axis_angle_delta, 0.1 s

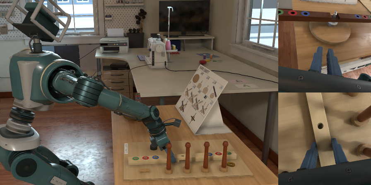R 344 -557 26, 37 -23 -90, -51 -86 1, 32. L 462 121 87, 50 -69 -52, -80 -59 1, 12. Base. Camera -391 -1362 625, 56 78 -29, 81 -59 -1

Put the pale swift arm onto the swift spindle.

right position: 0.0 0.0 0.5; rotation: -0.36 -0.28 0.89 0.1; gripper: 0.0
